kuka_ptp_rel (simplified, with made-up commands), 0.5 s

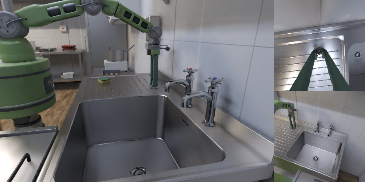R joints -3 69 49 0 61 3, 830 43 928, 0 0 -100, 0 -100 0, 19. Torso joints 100. Camera 516 -1018 1237, 17 93 -31, 98 -19 -1

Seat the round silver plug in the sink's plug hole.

PTP_REL {A1 1.94, A2 -6.28, A3 6.02, A4 0.02, A5 0.25, A6 -1.96}
GRIP(0.5)
